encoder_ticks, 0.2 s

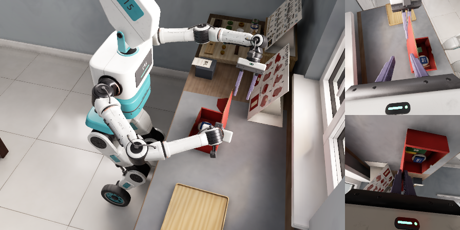R joints 78 41 -72 76 -61 70 -61, 559 -94 168, 2 74 -67, -100 3 0, 7. L joints 101 12 -83 31 -57 94 -68, 615 54 277, -7 -58 -81, -100 7 4, 50. Torso joints 291. Base. Camera 629 -1070 1298, -20 65 -74, 95 32 2
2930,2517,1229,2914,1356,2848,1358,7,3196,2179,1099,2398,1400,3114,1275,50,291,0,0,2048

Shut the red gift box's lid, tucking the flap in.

2930,2517,1229,2913,1357,2848,1358,0,3205,2111,1103,2389,1393,3076,1327,50,291,0,0,2048
